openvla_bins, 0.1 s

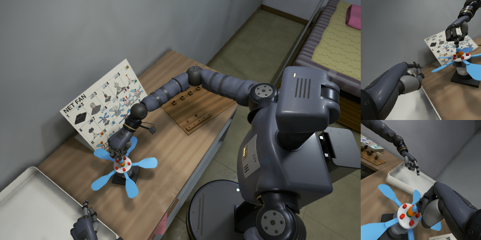R -262 166 969, -20 79 58, -59 37 -72, 0, tips 21 44 80, 17 48 124, 6 44 74, -10 40 66, -22 38 59. L -337 375 862, -14 0 99, 58 81 8, 0, tips 33 -78 95, 29 -109 122, 6 -40 64, -10 -37 59, -22 -38 55. Base. Camera 1088, 5 -57 -82

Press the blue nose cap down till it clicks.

128 129 130 128 128 128 0 128 128 128 128 128 128 128 128 128 128 128 128 128 128 128 128 128 128 128 128 128 0 128 128 128 128 128 128 128 128 128 128 128 128 128 128 128 128 128 128
